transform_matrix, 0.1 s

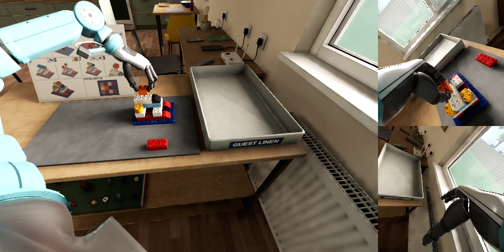R 466 -115 349, 0 0 -100, 100 0 0, 96, tips 15 -12 123, 21 106 124, 4 106 125. L 496 446 137, 0 -1 -100, -59 81 -1, 26, tips 16 -26 124, 21 -67 125, 4 -67 126. Base. Camera 196 45 427, 58 40 -71, 56 -83 0
right matrix: 0.001 1.000 0.000 0.466 1.000 -0.001 0.000 -0.115 0.000 0.000 -1.000 0.349; gripper: 0.096; thumb: 0.015 -0.012 0.123; index: 0.021 0.106 0.124; middle: 0.004 0.106 0.125
left matrix: -0.805 -0.593 -0.004 0.496 -0.593 0.805 -0.009 0.446 0.008 -0.005 -1.000 0.137; gripper: 0.026; thumb: 0.016 -0.026 0.124; index: 0.021 -0.067 0.125; middle: 0.004 -0.067 0.126
base: 0.000 0.000 0.000

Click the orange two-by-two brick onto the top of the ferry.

right matrix: 0.001 1.000 0.000 0.465 1.000 -0.001 0.000 -0.115 0.000 0.000 -1.000 0.350
left matrix: -0.801 -0.598 0.002 0.501 -0.598 0.801 -0.013 0.443 0.006 -0.011 -1.000 0.127; gripper: 0.011; thumb: 0.018 -0.048 0.117; index: 0.020 -0.053 0.121; middle: 0.004 -0.058 0.123
